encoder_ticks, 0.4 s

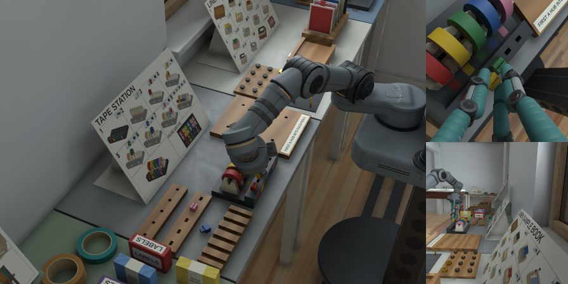R joints -17 -53 53 64 -51 117 -149, 376 329 91, 1 -55 -83, 3 -83 55, 19. Torso joints 669. Base. Camera -14 1418 1232, 33 -67 -67, -90 -44 -1
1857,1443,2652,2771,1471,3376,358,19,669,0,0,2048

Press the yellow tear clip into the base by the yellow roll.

1878,1416,2662,2759,1478,3366,368,0,667,0,0,2048
